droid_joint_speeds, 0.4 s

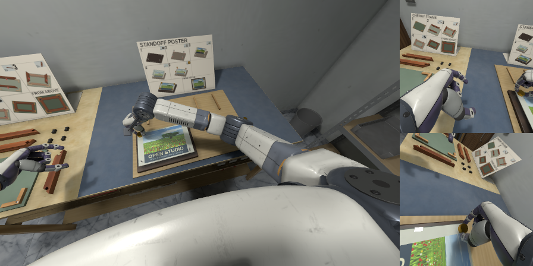R joints 54 1 -65 83 43 -68 12, 527 167 66, 0 0 -100, 55 83 0, 11, tips 11 28 125, 16 63 126, 6 45 70, -10 42 61, -21 41 56. L joints 29 111 -63 125 9 -5 136, 428 401 150, 28 -58 -77, -90 -44 0, 38, tips 11 -9 124, 21 -88 125, 5 -36 72, -9 -34 63, -20 -35 59. Torso joints 705. Base. Head -15 56. Camera 119 -18 585, 54 -14 -83, -26 -97 0

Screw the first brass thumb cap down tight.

[0.00, 0.00, 0.00, 0.00, 0.00, 0.00, 0.00, 0.82, -0.009, -0.038, 0.006, -0.003, 0.038, 0.008, 0.000, 0.000, 0.000, 0.000, 0.000, 0.000, 0.000, 0.000, 0.000, -0.01, 0.00, 0.01, 0.00, 0.00, 0.00, 0.00, 0.61, 0.000, 0.000, 0.000, 0.000, 0.000, 0.000, 0.000, 0.000, 0.000, 0.000, 0.000, 0.000, 0.000, 0.000, 0.000, 0.000, 0.000, 0.000, 0.000, 0.00, 0.00]
